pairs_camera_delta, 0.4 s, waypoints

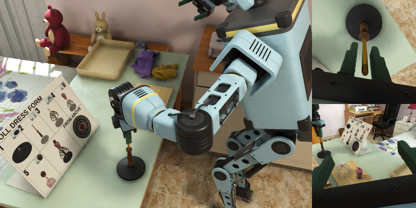R 156 -447 1481, -81 44 -38, -58 -70 41, 110. L -107 126 1152, 2 76 65, 37 60 -71, 22. Base. Camera 1040, -2 -75 -66

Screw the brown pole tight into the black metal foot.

R: position x=+0 y=+0 z=+0 | L: position x=+0 y=+0 z=+0 rotation rx=-1.2 ry=-38.4 rz=-33.3 | base forward=+0 left=+0 turn_left=+0.0
